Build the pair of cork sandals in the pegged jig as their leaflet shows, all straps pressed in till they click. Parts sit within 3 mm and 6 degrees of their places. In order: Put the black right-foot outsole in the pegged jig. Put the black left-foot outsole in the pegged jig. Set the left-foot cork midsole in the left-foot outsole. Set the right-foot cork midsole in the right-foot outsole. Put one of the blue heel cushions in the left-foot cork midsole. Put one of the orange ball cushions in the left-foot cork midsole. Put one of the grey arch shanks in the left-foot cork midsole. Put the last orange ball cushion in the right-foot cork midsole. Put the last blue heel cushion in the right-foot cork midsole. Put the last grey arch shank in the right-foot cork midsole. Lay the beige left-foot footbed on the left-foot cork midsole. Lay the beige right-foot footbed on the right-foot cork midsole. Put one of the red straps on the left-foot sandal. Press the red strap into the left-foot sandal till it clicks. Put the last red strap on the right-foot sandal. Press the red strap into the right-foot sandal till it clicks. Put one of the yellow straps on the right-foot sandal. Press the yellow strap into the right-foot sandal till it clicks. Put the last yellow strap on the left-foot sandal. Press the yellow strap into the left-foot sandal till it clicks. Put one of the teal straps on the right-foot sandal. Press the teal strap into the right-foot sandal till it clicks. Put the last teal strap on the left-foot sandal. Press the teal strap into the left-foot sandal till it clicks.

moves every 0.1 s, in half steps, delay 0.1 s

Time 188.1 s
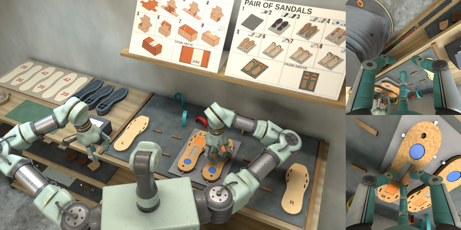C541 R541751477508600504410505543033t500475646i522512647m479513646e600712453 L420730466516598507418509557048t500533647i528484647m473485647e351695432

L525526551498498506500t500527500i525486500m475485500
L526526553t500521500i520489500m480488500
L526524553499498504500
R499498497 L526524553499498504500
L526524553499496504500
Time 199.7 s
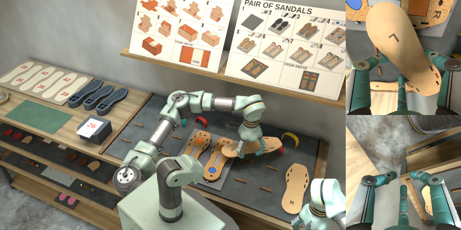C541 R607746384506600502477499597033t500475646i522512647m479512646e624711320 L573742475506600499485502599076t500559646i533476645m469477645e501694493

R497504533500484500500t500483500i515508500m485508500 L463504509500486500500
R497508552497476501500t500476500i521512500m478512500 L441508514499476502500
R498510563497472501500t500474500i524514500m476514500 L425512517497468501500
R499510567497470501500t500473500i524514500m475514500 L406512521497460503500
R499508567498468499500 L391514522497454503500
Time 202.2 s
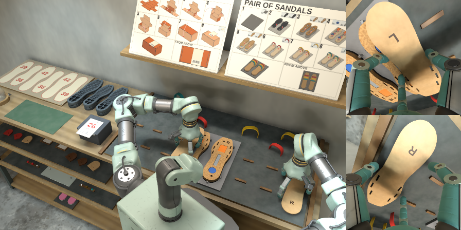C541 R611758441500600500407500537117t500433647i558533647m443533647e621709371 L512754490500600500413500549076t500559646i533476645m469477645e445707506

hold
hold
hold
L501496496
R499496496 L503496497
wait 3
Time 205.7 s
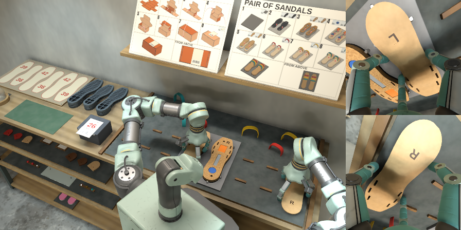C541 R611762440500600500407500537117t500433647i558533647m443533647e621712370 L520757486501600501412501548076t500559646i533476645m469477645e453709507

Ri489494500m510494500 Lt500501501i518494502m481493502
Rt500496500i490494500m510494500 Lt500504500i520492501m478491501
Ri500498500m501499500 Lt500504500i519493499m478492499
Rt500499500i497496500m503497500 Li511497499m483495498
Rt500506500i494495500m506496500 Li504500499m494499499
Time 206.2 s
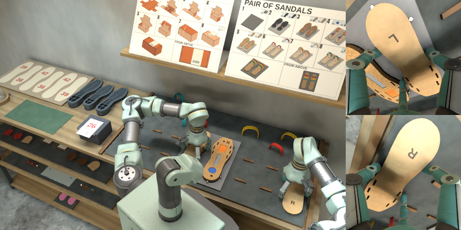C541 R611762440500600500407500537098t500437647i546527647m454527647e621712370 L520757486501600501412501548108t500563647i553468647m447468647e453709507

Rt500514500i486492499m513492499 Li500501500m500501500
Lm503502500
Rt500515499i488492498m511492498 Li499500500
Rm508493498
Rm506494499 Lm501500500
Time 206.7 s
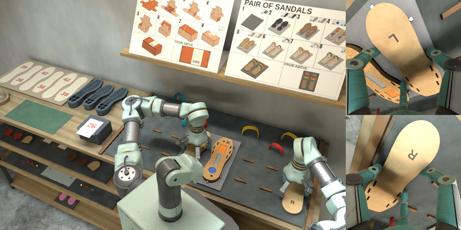C541 R611762440500600500407500537080t500442647i536526646m465523646e621712370 L520757486501600501412501548111t500563647i555469647m445468646e453709507

Rt500513500
hold
L499490497
L499480497
L501466498
L501458498
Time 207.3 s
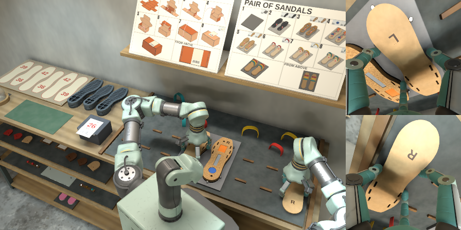C541 R611762440500600500407500537079t500442646i535525646m467524646e621712370 L520756486501600501412501548110t500563647i555468646m445468646e453708507

L501460498
L499474497
hold
hold
hold
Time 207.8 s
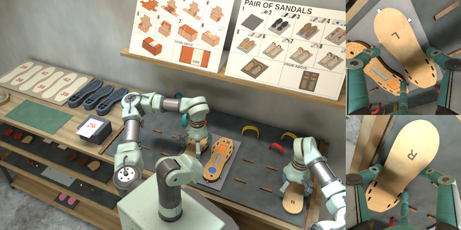C541 R611762440500600500407500537079t500442646i535525646m467524646e621712370 L520750486501600501412501548110t500563647i555468646m445468646e454705506

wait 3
R491490501 L507490511506498502500t500492500i492504500m508505500
R484480505 L513484525511496504500t500488500i489506500m511507500
R466474514 L525476546519494506500i489506500m511507500
R448472523 L531472559525492508500t500493500i496503500m505503500
R425474536 L540470577530490510500i496502500m504502500
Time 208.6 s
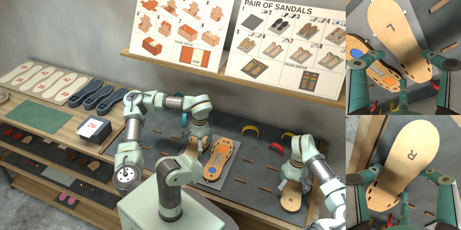C541 R608759441500600500407500537079t500442646i535525646m467524646e621710372 L522748491499600507411496546088t500552647i545474646m455474646e456702506

R407474545 L545470591535490510500t500501500i499501500m501500500
R389476555 L552474608542488508500t500504500i493504500m507504500
R377476560 L558478623544486506500t500498500i499501500m501501500
R369478564 L558492634544486502500t500496500i497502500m504502500
R366478565 L557506639539488498500t500497500i502499500m498499500
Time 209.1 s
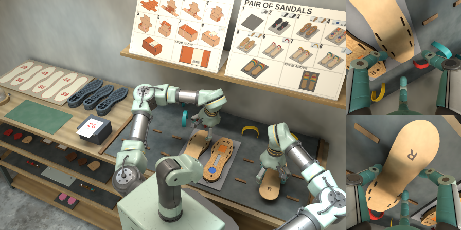C541 R587755452500600500407500537079t500442646i535525646m467524646e614708385 L533743513491594533408479534080t500552647i541477647m460477646e467693504

R366480567 L548528641525490494500t500498500
R366482565 L536546637510492491500
R374486561e414500587 L520554623487494489500
R387492555e418506576 L505550603466496489500
R404498546 L492538573453498488500
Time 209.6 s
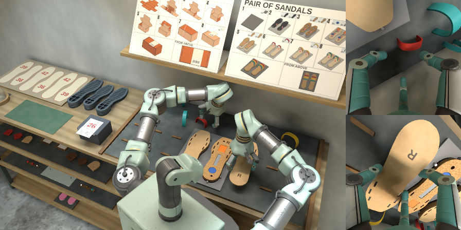C541 R560751466501600500407501537079t500442646i535525646m467524646e598705406 L541750541492591540406480526081t500549647i542476647m458476646e476698503

R420504536 L484528547449498487500
R440508526 L478516520453498488500
R456510519 L474508502461498491500
R475506511 L474500489471498492500
L477498486479498495500
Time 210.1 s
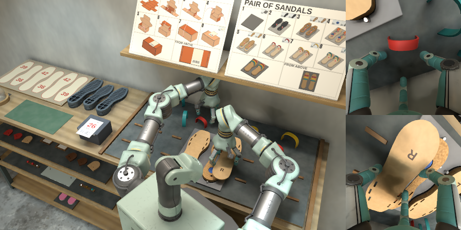C541 R546753474500600500407500537079t500442646i535525646m467524646e585707416 L538755549498600507404496528081t500549647i542476647m458476646e481703503

L485498489
L492498491
R501498496
hold
hold
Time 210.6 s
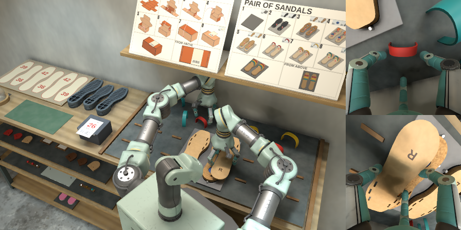C541 R545753474500600500407500537079t500442646i535525646m467524646e584707417 L535756547500600500404500528081t500549647i542476647m458476646e480704503

hold
hold
hold
L497496495
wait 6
R487498502500502500500 L495500490
R475500506 L491504484
R461502508502504501500 L487508483
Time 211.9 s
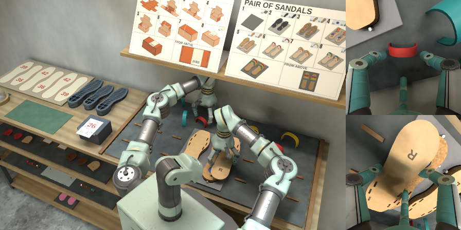C541 R545753474500600500407500537079t500442646i535525646m467524646e584707417 L535756547500600500404500528081t500549647i542476647m458476646e479704504

R459502509 L486508485
R466502507503504499500 L491504489
R477502505
R487504500
R494506498
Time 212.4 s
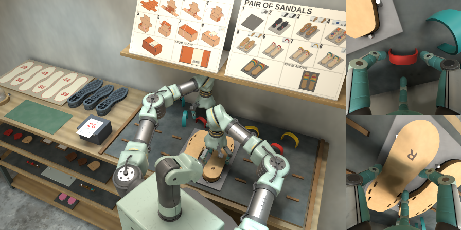C541 R538754476501600501408500539079t500442646i535525646m467524646e579708420 L533758545500600500404500528081t500549647i542476647m458476646e475705505

R499506496
R502504494
hold
R503500497
hold
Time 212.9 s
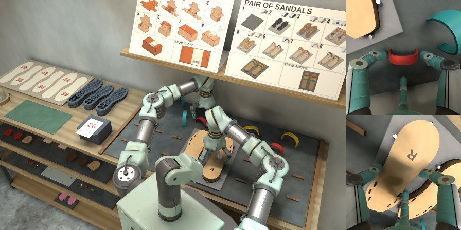C541 R537756476501600501408500540079t500442646i535525646m467524646e579709420 L533758545500600500404500528081t500549647i542476647m458476646e475705505

R500500500
R498500499
R499502497
hold
hold
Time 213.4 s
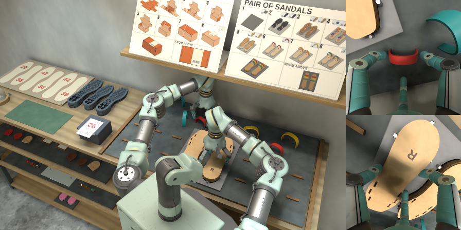C541 R537757477501600501408500540078t500442646i535525646m467524646e578709420 L533757545500600500404500528081t500549647i542476647m458476646e475705505

hold
Ri495493499m503494499 Lt500496500i496502500m504502500
Rt500508500i500496500m498497500 Lt500492500i494504500m506503500
Rt500501500i511503501m487504501 Lt500496500i495503500
Rt500495500i519507501m480508501 Lt500497500i498501500m502501500
Rt500494500i520507500m479508500 Lm504502500
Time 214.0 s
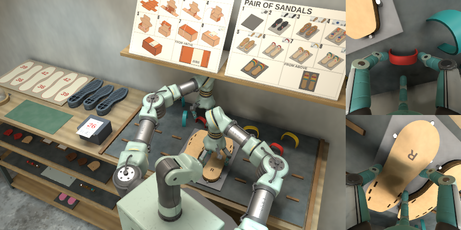C541 R537757477501600501408500540085t500442646i538527646m462527646e578710420 L533757545500600500404500528070t500543647i538478647m463478646e475705505

Rt500495500i517505499m482505499 Lm504503500
Rt500498500i507501499m491502499
Ri501499500m498499500 Lt500496499i496503499
Rm502499500 Lt500494499i493504499m503502499
Lt500495499
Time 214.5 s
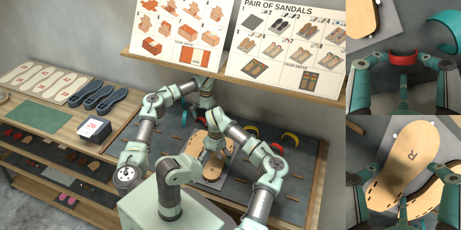C541 R537757477501600501408500540113t500437646i556532646m443533646e578710420 L533757545500600500404500528066t500542647i537478646m467481646e475705505

Rm502499500 Lt500494499i493505499m504502499
Li495506499
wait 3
R499496497
R499494497
R499484497
R499474496 Li496507499
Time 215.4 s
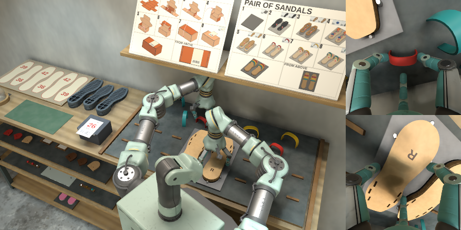C541 R537757477501600501408500540111t500437646i555532646m445532646e578710420 L533757545500600500404500528061t500541647i535478646m471483645e475705505

R499462496
R499458496
R501466498
hold
hold
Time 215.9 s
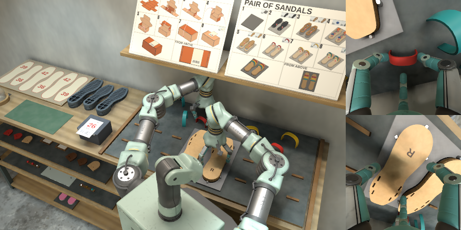C541 R537750476501600501408500540111t500437646i555532646m445532646e578705420 L533757545500600500404500528061t500541647i535478646m471483645e475705505

hold
hold
hold
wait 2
R501492477 L497490497501504503500
R503486459499500502500 L497486497503510505500i496508499
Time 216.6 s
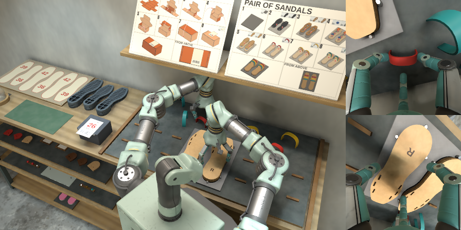C541 R537750477501600501408500540111t500437646i555532646m445532646e578704420 L533757545500600500404500528061t500541647i535478646m471483645e475705505

R505482441 L493482496503520509500
R506482439 L491484495506532515500
R503488453 L487486496508544520500
L482486496509556524500
L477488492510568527500
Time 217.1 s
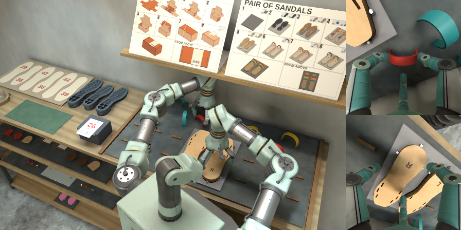C541 R538747467500600501408500540111t500437646i555532646m445532646e584704416 L532755545493600503410492542062t500541647i536479647m471483645e476702504

L474488489510578527500
L471490480511584525500
L470490471510586520500
L471492454509588516500
L476488439507588511500
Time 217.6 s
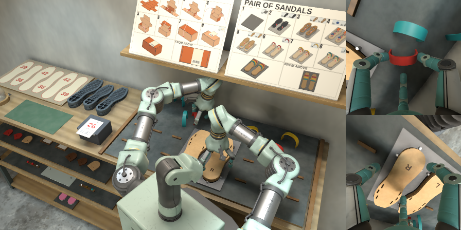C541 R538747466500600500408500540111t500437646i555532646m445532646e585704416 L526753543482597519448474581062t500541647i536479647m471483645e472696504

L483480431501588509500
L489470427497588509500
L494468430490588511500
L496470435483588513500
L501478441478586514500
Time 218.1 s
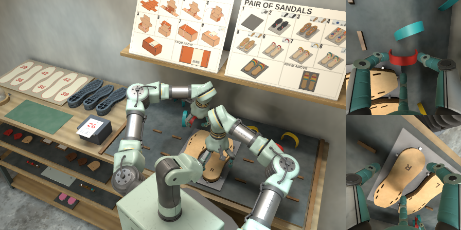C541 R538747466500600500408500540111t500437646i555532646m445532646e585704416 L523750530490595529509472595062t500541647i536479647m471483645e459692504

L502482444477586513500
L503486446477586513500
L503488446477586511500
L505490449478586509500
L505490449477586507500
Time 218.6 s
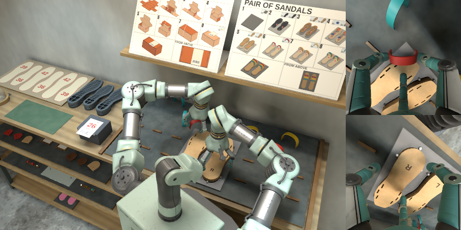C541 R538747466500600500408500540111t500437646i555532646m445532646e585704416 L523747519496598518566489574062t500541647i536479647m471483645e455688503

L506494451480582504500
L505498455480574502500
L503502461485562501500
L502504469487552500500
L502506475490540499500
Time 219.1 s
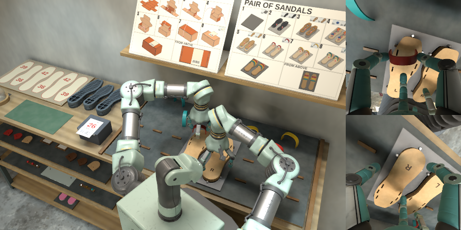C541 R538747466500600500408500540111t500437646i555532646m445532646e585704416 L524746509499600505596500528062t500541647i536479647m471483645e454688503

L502506482492530497500
L500504487
hold
hold
hold
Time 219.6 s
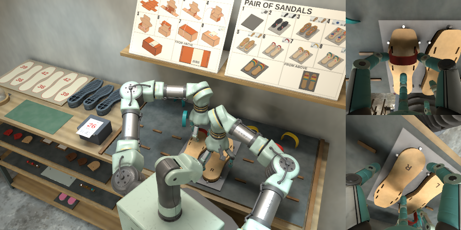C541 R538747466500600500408500540111t500437646i555532646m445532646e585704416 L524748506501600499600499507062t500541647i536479647m471483645e454689503

hold
hold
hold
L501496498
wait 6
L503502499503502503500
L504506501505504504500
L504510501
L503510499
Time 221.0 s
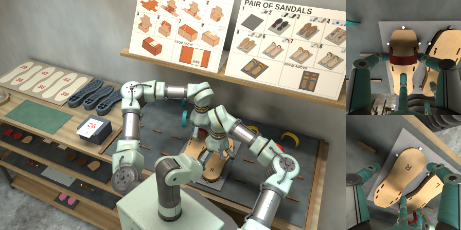C541 R538747466500600500408500540111t500437646i555532646m445532646e585704416 L525748506499600501600501506062t500541647i536479647m471483645e455689503

L501514498
L499518497
L499518497
L499512497
hold
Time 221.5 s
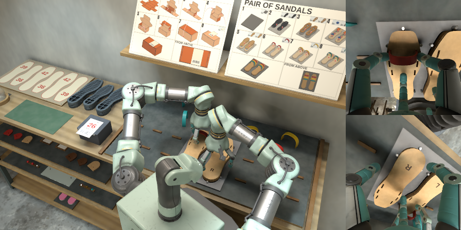C541 R538747466500600500408500540111t500437646i555532646m445532646e585704416 L525752506499600502600501506062t500541647i536479647m471483645e455690503

hold
hold
Lt500496500i496505499
Lt500499500i499502500
Lt500501500i501500500m499500500
Lt500502500i502499500m498499500
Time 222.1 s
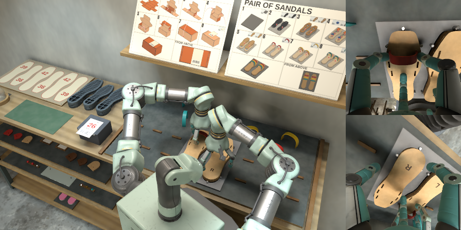C541 R538747466500600500408500540111t500437646i555532646m445532646e585704416 L525753506499600502600501506062t500542647i537479647m471483645e455691504

Lt500503500i503498500m496498500
Lt500504500i504498500m496497500
Lt500504500m492495501
Lt500502500i501500500m493495501
Lm494496501
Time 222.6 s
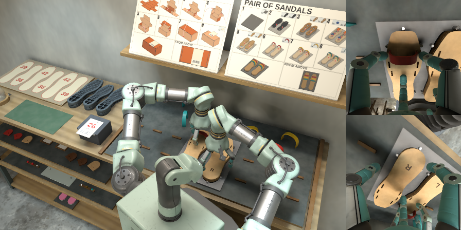C541 R538747466500600500408500540111t500437646i555532646m445532646e585704416 L525753506499600502600501506073t500547647i541476647m465480646e455691504

hold
hold
Lm499500500
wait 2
L501496496
L501486496
L499474497
L489460501
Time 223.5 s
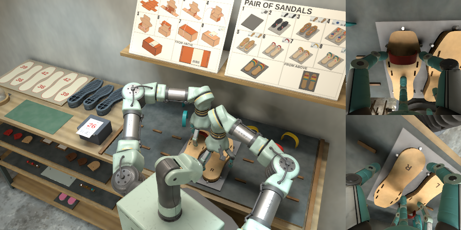C541 R538747466500600500408500540111t500437646i555532646m445532646e585704416 L525752506499600502600501506077t500547647i540477647m460477647e455691504

L479454506
L465462511498500499500
L457472515
L457486515
L465494511498500499500
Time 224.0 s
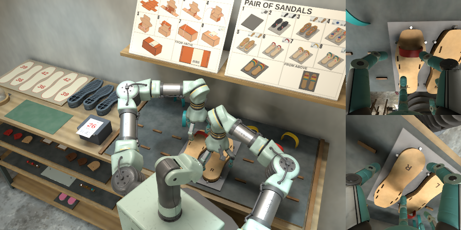C541 R538747466500600500408500540111t500437646i555532646m445532646e585704416 L519745509499600501600501506077t500547647i540477647m460477647e451688502

L477506505
L489512501
L496520499
L499524497
L499530497
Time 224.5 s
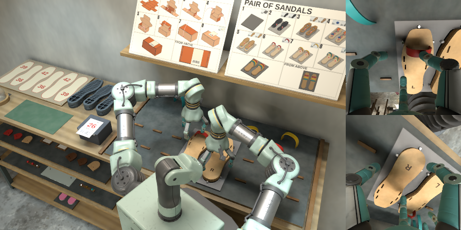C541 R538747466500600500408500540111t500437646i555532646m445532646e585704416 L516747510500600500600500506077t500547647i540477647m460477647e446689502

L497534497t500499500
L497534497t500498500
L496528499t500499501
L496514499
L496500499t500499502
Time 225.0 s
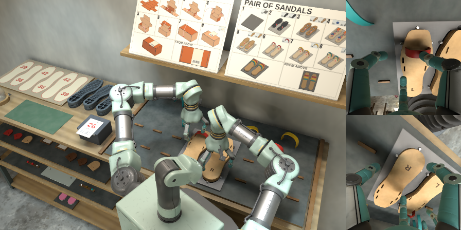C541 R538747466500600501408500540111t500437646i555532646m445532646e585704416 L516748510505600501600495506077t500547645i540477647m460477647e444691503

L496486499
L497474497
L499468497t500498501
L500466494t500499500
L500476494
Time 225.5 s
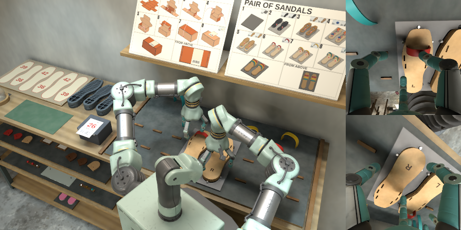C541 R538747467500600500408500540111t500437646i555532646m445532646e585704416 L516744510500600500600500506076t500546647i540477647m460477647e445689502

Lt500501499
hold
hold
hold
hold
L498490489501500496500
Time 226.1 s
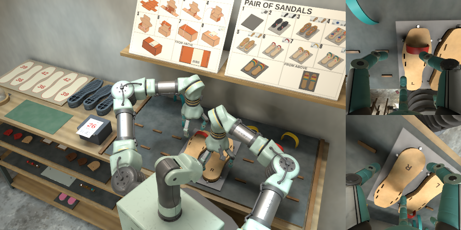C541 R538747466500600500408500540111t500437646i555532646m445532646e585704416 L515742510500600500600500506077t500547646i540477647m460477647e446687502

L496482480501500492500
L494474473501500485500
L493474470501500485500
L492476472500500487500
L496482475501500490500
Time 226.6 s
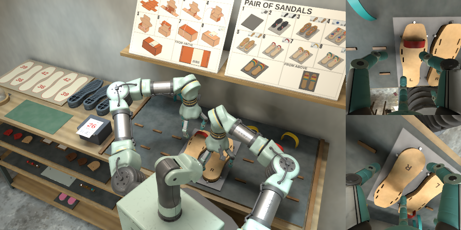C541 R538747466500600500408500540111t500437646i555532646m445532646e585704416 L515739506507600500600493506077t500547646i540477647m460477647e442687501

L497488484
hold
hold
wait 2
B500501507
B500503518
